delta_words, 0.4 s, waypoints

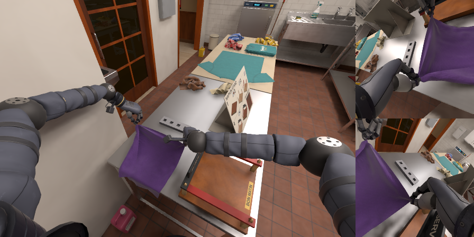R 37 573 406, -8 99 10, 2 -9 100, 0, tips 13 43 125, 20 51 126, 6 45 63, -10 43 56, -22 42 51. L -232 573 547, -10 100 -2, -97 -10 -22, 0, tips 14 -43 124, 24 -48 125, 6 -52 126, -10 -43 56, -22 -42 51. Base. Head 14 45. Camera 695, 0 71 71, 100 0 0

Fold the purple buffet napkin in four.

R right 10 down 20 away 20 ccw 1 tipleft 1 open 1t503513495i499486494m500500500r500500501l501499501 L right 10 down 15 away 25 tipaway 1 ccw 6 tipright 5t502490496i499505498m499507496r500500500l500500500 B500500500
